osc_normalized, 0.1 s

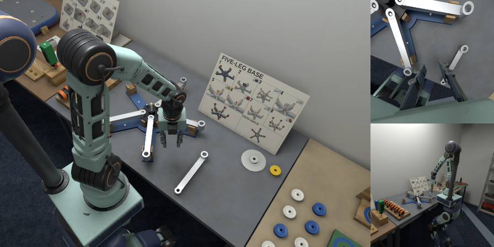R 333 19 148, 0 1 -100, 78 -63 -1, 42. Base. Camera -66 -431 1091, 43 41 -80, 73 -68 4

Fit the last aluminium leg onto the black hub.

[0.010, -0.156, -0.046, -0.004, -0.002, -0.249, 0.40, 0.000, 0.000, 0.000]
